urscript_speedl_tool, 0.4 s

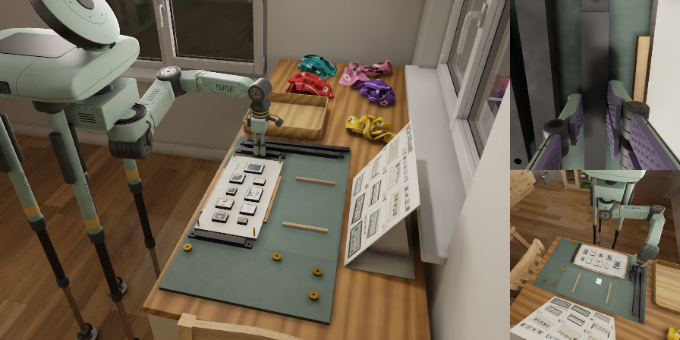R 8 882 1351, 0 100 0, -25 0 -97, 21. Base. Camera 922, -1 59 81, 100 2 0

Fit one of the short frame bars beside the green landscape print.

speedl(in_tool([0.000, 0.008, -0.105, 0.00, 0.00, 0.00]), a=5)
rq_move(228)
set_base([0.000, 0.000, 0.000])
